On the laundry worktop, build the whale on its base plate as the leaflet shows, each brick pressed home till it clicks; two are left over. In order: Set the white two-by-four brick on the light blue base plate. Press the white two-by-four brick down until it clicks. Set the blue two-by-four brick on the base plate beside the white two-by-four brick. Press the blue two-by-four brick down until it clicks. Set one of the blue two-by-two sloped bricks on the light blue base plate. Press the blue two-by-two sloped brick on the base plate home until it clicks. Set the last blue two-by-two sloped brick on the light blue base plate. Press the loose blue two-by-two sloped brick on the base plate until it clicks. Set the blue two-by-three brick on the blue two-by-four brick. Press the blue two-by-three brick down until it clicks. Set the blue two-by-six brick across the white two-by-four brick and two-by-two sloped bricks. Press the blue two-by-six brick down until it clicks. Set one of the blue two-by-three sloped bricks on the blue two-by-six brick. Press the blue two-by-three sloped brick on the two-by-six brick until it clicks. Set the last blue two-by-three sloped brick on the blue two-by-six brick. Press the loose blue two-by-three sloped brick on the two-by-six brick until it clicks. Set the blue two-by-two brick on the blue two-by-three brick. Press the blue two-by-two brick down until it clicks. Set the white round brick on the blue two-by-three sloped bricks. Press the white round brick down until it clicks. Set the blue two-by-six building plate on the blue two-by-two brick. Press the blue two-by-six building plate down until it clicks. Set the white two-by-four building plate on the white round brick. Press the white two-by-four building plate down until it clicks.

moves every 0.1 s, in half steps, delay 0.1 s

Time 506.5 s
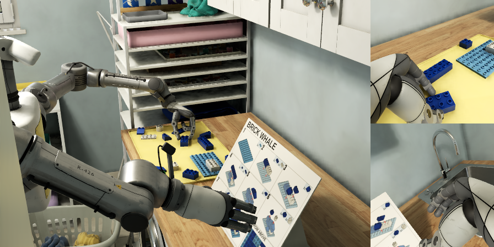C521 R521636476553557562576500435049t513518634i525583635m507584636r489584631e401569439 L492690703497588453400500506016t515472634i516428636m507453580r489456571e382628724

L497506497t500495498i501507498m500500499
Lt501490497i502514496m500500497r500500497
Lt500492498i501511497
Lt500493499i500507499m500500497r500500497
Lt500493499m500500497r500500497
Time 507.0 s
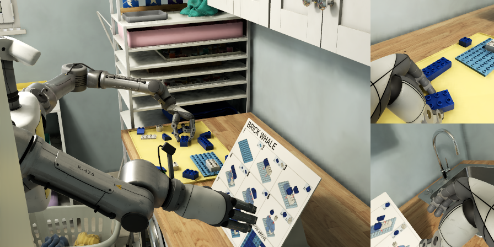C521 R521636476553557562576500435049t513518634i525583635m507584636r489584631e401569439 L492691703497588453400500506015t515472634i516429635m507453577r489456568e382629724

L497496500t501493499m500500497r500500497
L499486499t500493498i501507498m500500497r500500497
L500474494500498500500t500493498m500500497r500499497
L507464477500494500500
L516464455500492500500t500493499m500500497r500499497
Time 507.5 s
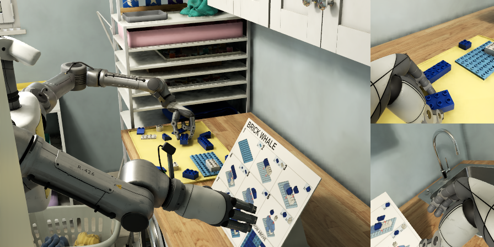C521 R521636476553557562576500435049t513518634i525583635m507584636r489584631e401569439 L492688702498588453400500505016t515472634i516429635m507453573r489456564e381627724

L526474435501486501500
L534486418503482500500t500493499m500500497r500499498
L538494407501480499500t501492498i501507498m500499498
L536498403499478499500t500490498i501509498m500499498r500499499
L535498405499476499500t501488497i502511497
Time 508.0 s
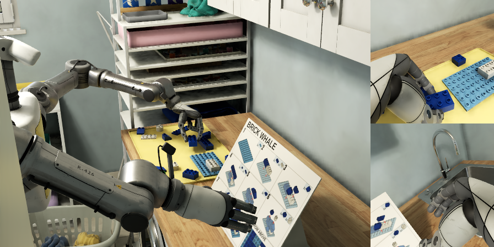C521 R521636476554557562576500435049t513518634i525583635m507584636r489584631e401569439 L501683682504589454400500490016t515472634i516429635m507452569r489454561e386625723

L535498408499478499500t501487497i502513497
L534498415499482499500t501485496i502515496
L530502428500486497500t501484496i502516495
L520512451500490497500t501484496r500499499e537532483
L509518473t501484496m500500499
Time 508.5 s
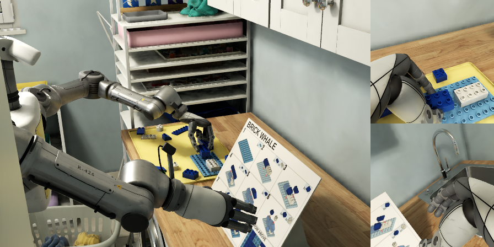C521 R521636476553557562576500435049t513518634i525583635m507584636r489584631e401569439 L510684660512589455403500474015t515472634i516429635m507452568r489454561e399635719

L501514490t501486497i502513497
L499508499t500491498i501508498
Lt500493499i501506499
Lt500494499m500500501r500501501
hold
hold
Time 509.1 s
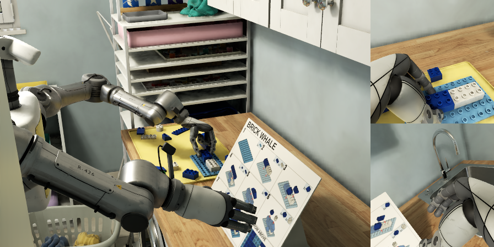C521 R521636476553557562576500435049t513518634i525583635m507584636r489584631e402568438 L511687658513589455404500473016t515472634i517429635m507452568r489454560e401638717

L500502500500498500500
L503506500
L503508500500498500500
L500506500500498500500
L499502499
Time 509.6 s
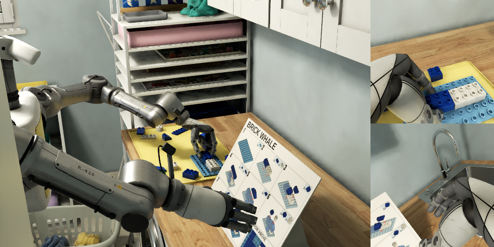C521 R521636476553557562576500435049t513518634i525583635m507584636r489584631e402568438 L512688658513589455404500471016t515472634i517429636m507452568r489454561e402639717

L499502499
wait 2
Lt501491498i501509498
Lt501493498i501507498
Lt501494499i501506499
Lt500498500i500502500
Lt500501500i500499500
hold
Lt500501500i500499500
L499498499t500501500i500499500
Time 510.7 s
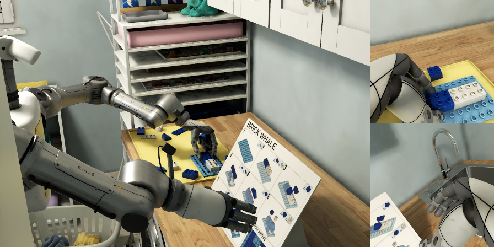C521 R521636476553557562576500435049t513518634i525583635m507584636r489584631e402568438 L512689658514589456404500471018t515474634i517427636m507452568r489454561e402640717

Lt499503500i500497500
Lt499506500i500493500m500501503r500501503
Lt499505500m500500506r500501506
Lt500502500m500500506r500501506
Lm500500507r500501506
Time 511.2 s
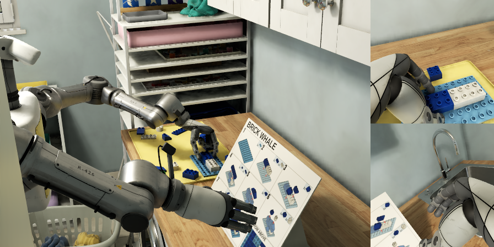C521 R521636476553557562576500435049t513518634i525583635m507584636r489584631e402568438 L512689657514589456404500471027t514479634i517420636m507452573r489455566e402640717

Lm500501506r500501505
hold
Lm500500503
L499494501
L500478503499500501500
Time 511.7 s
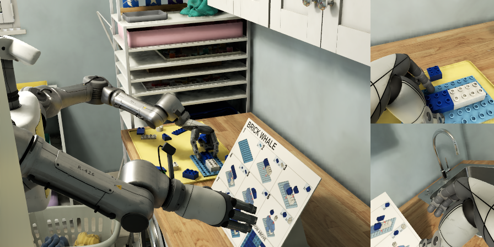C521 R521636476553557562576500435049t513518634i525583635m507584636r489584631e402568438 L512688657514589456404500471026t514478634i517420636m507453580r489456571e402640717

L504466504499500504500
L519470506498500509500
L530486508497500516500
L529502507497500516500
L517514505496500510500
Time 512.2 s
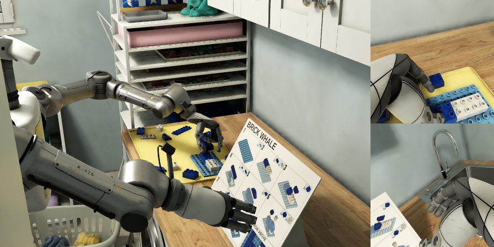C521 R521636476554557562576500435049t513518634i525583635m507584636r489584631e402568439 L517684659505588453405490471026t514478634i517420636m507453580r489456571e409634714

L506520503497500506500
L500518503
L497522503
L497526500
L499532499
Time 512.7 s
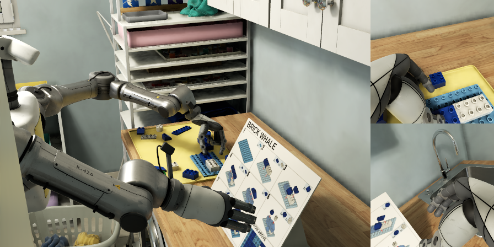C521 R520636476554557562576500435049t513518634i525583635m507584636r489584631e402568438 L518686659502587452405487472029t513481634i517420636m507453580r489456571e411635713

L499536499t501496501
L496538499
L496536499t501494501
L497526497
L497514497t501494500
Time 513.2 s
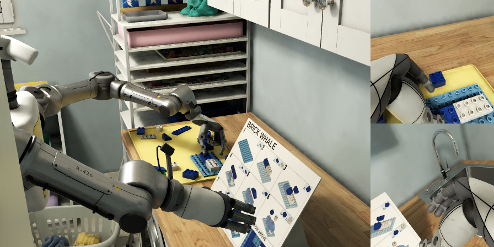C521 R520636475554557562576500435049t513518634i525583635m507584636r489584631e402568438 L518686659501587451405485472029t513481634i517420636m507453580r489456571e412635713

L497502497
L499488501t501494500
L499476516e492482506
L501466528t500499500
L500476524t500503500
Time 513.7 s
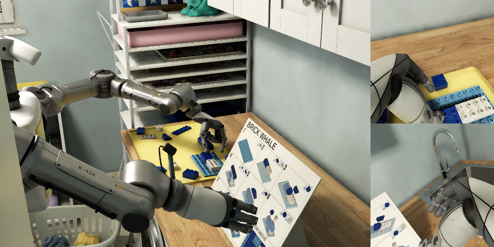C521 R521636476554557562576500435049t513518634i525583635m507584636r489584631e401568439 L519683662502588452405487472023t514475634i517420636m507453580r489456571e410632714

hold
hold
L499498501
L497498497t500501500
L498498485
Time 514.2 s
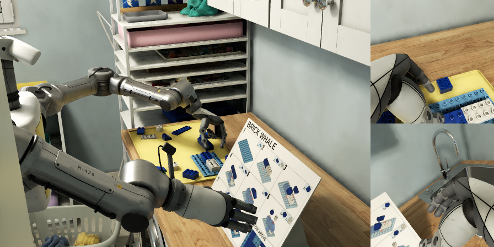C521 R521636476553557562576500435049t513518634i525583635m507584636r489584631e401568439 L519682664503588452405487472026t514478634i517420636m507453580r489456571e410631714

L497500473
L499514477
L498530487500500497500
L497530497
L497522500
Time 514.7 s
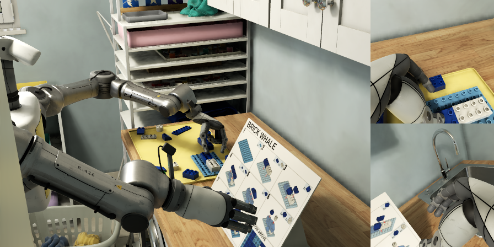C521 R521636476553557562576500435049t513518634i525583635m507584636r489584631e401568439 L519686659503588452405488471026t514479634i517420636m507453580r489456571e411634713

L497518500
L497526500
L499532501
L499538501
L496540502
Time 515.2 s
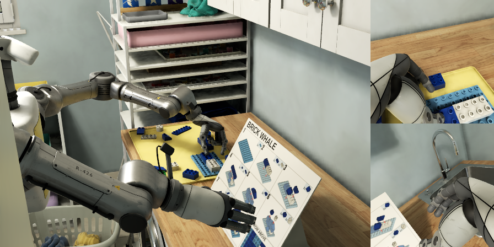C521 R520636475554557562576500435049t513518634i525583635m507584636r489584631e402568438 L520686659503587451405488472027t514479634i517420636m507453580r489456571e412635713

L496538502
L496524502
L496510502
L496498502t499503502
L497484503
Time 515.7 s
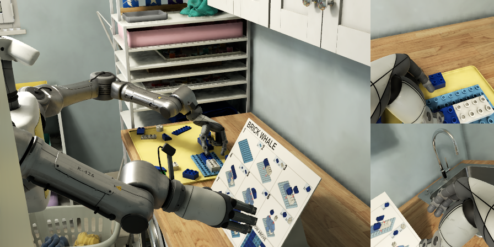C521 R521637476553557562576500435049t513518634i525583635m507584636r489584631e402569438 L520687659502587451405487472024t514477634i517420636m507453580r489456571e412635713

L498472517t499504501
L499464528t500501500
L498476523t500499499
L499492510500500500500
hold
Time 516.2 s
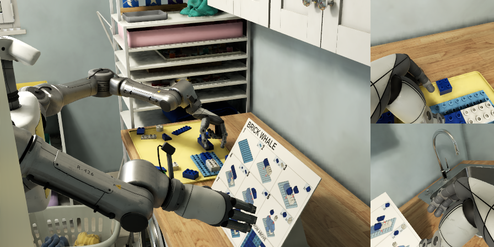C521 R521636476554557562576500435049t513518634i525583635m507584636r489584631e401568439 L520681663504588452405488471027t514479635i517420636m507453580r489456571e410632714

hold
L489488501500502494500t500501500i500499500
L480478501499506489500t499505500i499495500
L475472501498508485500t499506500i500494500
L473470500496510480500e463492517
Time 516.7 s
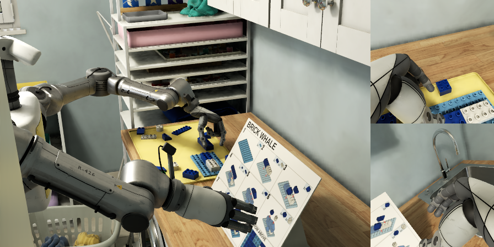C521 R521636476553557562576500435049t513518634i525583635m507584636r489584631e401568438 L517678663508587451403495475032t513482634i516416636m507453580r489456571e406632716

L470468500497512476500
L469466502496514475500
L469466502493512475500
L470468500493510478500
L476474500496508483500
